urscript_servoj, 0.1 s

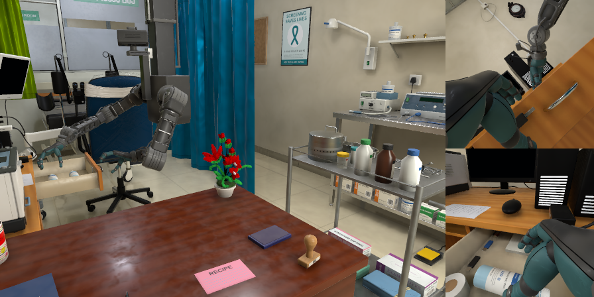R joints 48 46 -68 93 -131 29 -119, 618 -118 99, 8 58 -81, 99 2 11, 74, tips 15 2 125, 21 91 126, 4 91 125, -12 92 122. L joints 33 24 -106 114 -62 -93 90, 348 -34 75, 78 -5 -62, -60 21 -77, 74, tips 15 -2 125, 21 -91 126, 4 -91 125, -12 -92 122. Torso joints 209. Base. Camera 656 1712 618, -50 -82 -26, -85 52 0
servoj([0.8459, 0.8109, -1.1882, 1.6297, -2.2880, 0.4986, -2.0732]) # right
rq_move(59) # right
set_thumb([0.015, 0.002, 0.125]) # right
set_index([0.021, 0.091, 0.126]) # right
set_middle([0.004, 0.091, 0.125]) # right
set_ring([-0.012, 0.092, 0.122]) # right
servoj([0.5783, 0.4161, -1.8572, 1.9863, -1.0840, -1.6214, 1.5680]) # left
rq_move(59) # left
set_thumb([0.015, -0.002, 0.125]) # left
set_index([0.021, -0.091, 0.126]) # left
set_middle([0.004, -0.091, 0.125]) # left
set_ring([-0.012, -0.092, 0.122]) # left
set_torso([0.209])
set_base([0.000, 0.000, 0.0000])

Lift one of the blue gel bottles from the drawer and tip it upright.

servoj([0.8414, 0.8091, -1.1890, 1.6187, -2.2826, 0.4819, -2.0799]) # right
rq_move(58) # right
set_ring([-0.013, 0.093, 0.122]) # right
servoj([0.5731, 0.4127, -1.8721, 1.9637, -1.1171, -1.6227, 1.5888]) # left
rq_move(58) # left
set_ring([-0.013, -0.092, 0.122]) # left
